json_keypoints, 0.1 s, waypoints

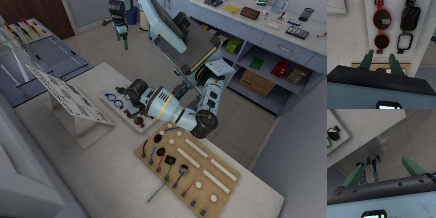R 401 -279 204, 0 0 -100, 0 -100 0, 110. L 522 215 86, -2 -1 -100, -100 -7 2, 45. Base. Camera 702 662 793, -35 -49 -80, -85 52 6
{"right": {"points": [401.4, -278.5, 323.7, 401.4, -213.5, 203.7, 401.3, -343.5, 203.6]}, "left": {"points": [523.9, 215.6, 206.0, 489.5, 212.4, 86.5, 554.4, 217.2, 85.4]}, "base": [0.0, 0.0, 0.000]}

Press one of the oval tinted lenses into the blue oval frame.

{"right": {"points": [401.4, -278.6, 324.0, 401.4, -213.6, 204.0, 401.4, -343.6, 204.0]}, "left": {"points": [519.5, 274.2, 198.9, 482.1, 289.3, 81.3, 536.6, 254.1, 77.4]}, "base": [-0.1, 0.3, 0.000]}
